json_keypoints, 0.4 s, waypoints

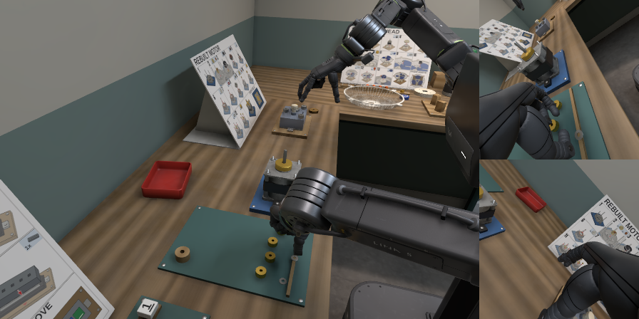R 452 -117 173, 0 0 -100, 98 18 0, 81, tips 13 -11 103, 20 88 105, 6 90 105, -8 34 56, -18 33 50. L 451 327 46, 0 -1 -100, -31 95 -1, 12, tips 14 -22 91, 15 -57 92, 5 -36 62, -8 -34 56, -18 -32 50. Base. Camera 437 774 482, 23 -83 -51, -96 -27 2
{"right": {"points": [452.1, -117.0, 293.0, 402.4, -126.0, 173.1, 501.4, -108.1, 172.9], "thumb": [12.7, -10.6, 103.2], "index": [20.3, 88.0, 104.7], "middle": [5.6, 90.0, 105.2], "ring": [-8.4, 33.9, 55.7], "little": [-17.9, 32.5, 49.8]}, "left": {"points": [450.4, 328.0, 165.7, 446.0, 342.5, 45.6, 456.0, 312.1, 45.8], "thumb": [14.2, -21.8, 90.5], "index": [14.7, -56.8, 91.5], "middle": [4.8, -36.2, 61.9], "ring": [-8.2, -34.1, 55.5], "little": [-17.8, -32.3, 50.0]}, "base": [0.0, 0.0, 0.000]}

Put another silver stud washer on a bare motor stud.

{"right": {"points": [452.8, -117.5, 292.6, 403.0, -126.4, 172.7, 502.0, -108.5, 172.5], "index": [20.5, 89.2, 104.2], "middle": [5.7, 90.0, 105.2], "ring": [-8.4, 34.0, 55.8], "little": [-17.6, 32.6, 49.2]}, "left": {"points": [447.7, 334.8, 151.8, 445.0, 350.4, 31.8, 450.7, 318.8, 31.9], "thumb": [14.3, -21.6, 90.6], "index": [14.7, -56.3, 91.4], "middle": [4.8, -36.2, 62.0], "little": [-17.5, -32.3, 49.3]}, "base": [-0.1, 0.0, 0.000]}
